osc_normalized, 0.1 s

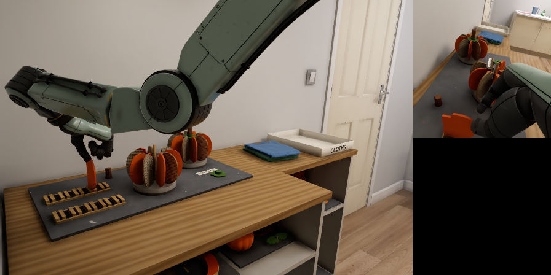R 690 177 139, 42 -8 -91, -14 -99 2, 4, tips 19 40 149, 21 73 150, 8 53 89, -13 48 79. Base. Camera -109 386 386, 77 -59 -24, -60 -80 2

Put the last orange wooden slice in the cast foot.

[0.012, 0.003, -0.020, 0.000, 0.000, 0.000, 0.92, 0.000, 0.000, 0.000, 0.000, 0.000, 0.000, 0.000, 0.000, 0.000, 0.000, 0.000, 0.000, 0.000, 0.000, 0.000]
